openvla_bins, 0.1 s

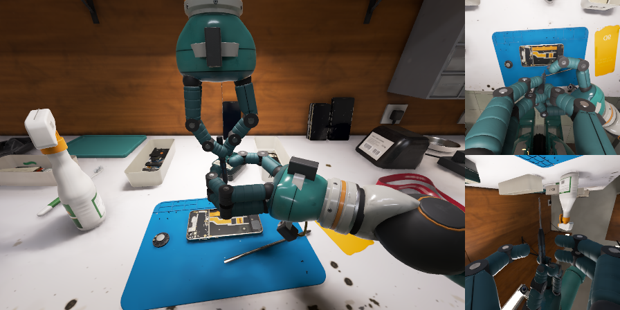R -19 20 271, -87 -23 43, -49 42 -76, 33, tips 0 -26 130, 12 25 131, -12 24 131. L -16 -13 248, 2 89 45, 100 -3 1, 0, tips 0 8 145, 12 -8 148, -12 1 144. Base. Head -1 29. Camera 1047, 0 -88 -48

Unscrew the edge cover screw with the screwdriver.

131 129 127 128 128 128 68 128 128 128 128 128 128 128 128 128 128 128 128 128 128 128 0 128 128 128 128 128 128 128 128 128 128 128 128 128 128
